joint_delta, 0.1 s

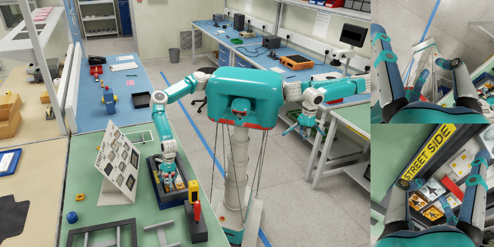R joints 77 47 -94 74 -92 64 97, 555 -287 57, 9 -7 -99, -59 80 -10, 42, tips 0 -27 124, 91 0 113, 0 28 124, -87 0 116. L joints 109 98 -92 134 -66 86 74, 302 339 311, -1 0 -100, 94 34 -1, 22, tips 0 18 123, 95 0 110, 0 -18 124, -96 0 108. Torso joints 531. Base. Camera 1511 197 1071, -79 -31 -53, -35 94 -3

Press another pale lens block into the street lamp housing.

R500500500500500500500503t500498500i503500497m500501500r494500496 L500500500500500500500501t500499500i502500498m500500500r501500501 B500500500
